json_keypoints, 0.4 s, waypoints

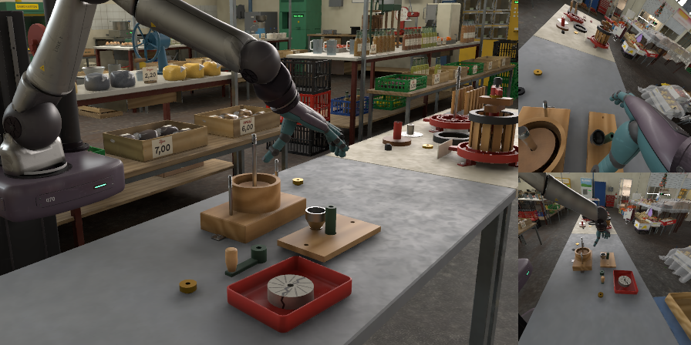R 544 313 166, -15 8 -98, 46 89 0, 96, tips 15 -32 111, 21 124 111, 4 126 112, -13 126 109, -29 121 88. Base. Camera 1155 -554 446, -62 74 -28, 77 64 -1
{"arm": {"points": [563.0, 303.0, 283.9, 518.1, 261.1, 165.6, 570.9, 364.3, 165.8], "thumb": [14.9, -31.8, 111.3], "index": [21.4, 124.4, 111.2], "middle": [4.0, 125.9, 112.3], "ring": [-12.6, 126.1, 108.8], "little": [-29.4, 121.2, 88.1]}, "base": [0.0, 0.0, 0.000]}

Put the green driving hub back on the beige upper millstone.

{"arm": {"points": [615.6, 317.3, 224.7, 598.4, 262.2, 104.6, 632.4, 373.2, 104.9], "thumb": [15.0, -32.1, 111.1], "index": [21.3, 124.3, 111.2], "middle": [4.1, 126.1, 112.2], "ring": [-12.5, 126.3, 109.1], "little": [-28.9, 120.9, 87.8]}, "base": [-0.1, -0.1, 0.000]}
